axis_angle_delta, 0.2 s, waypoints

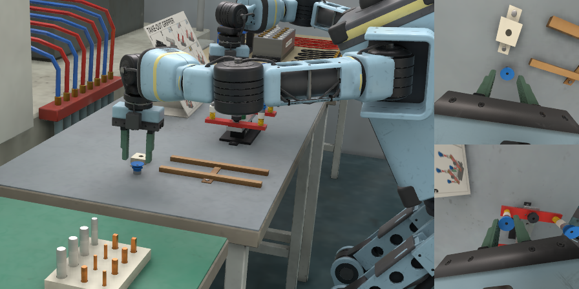R 519 -168 121, 0 1 -100, -94 -35 -1, 30. L 609 292 45, 1 1 -100, -100 -7 -1, 46. Base. Camera 68 1643 581, 24 -92 -32, -96 -27 6

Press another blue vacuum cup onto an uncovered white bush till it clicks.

right position: 0.1 -0.1 -0.1; rotation: -0.33 0.86 -0.38 0.4; gripper: 1.8
left position: -0.1 -0.1 -1.5; rotation: 0.14 0.92 -0.37 0.1
base: 0.0 0.0 0.0
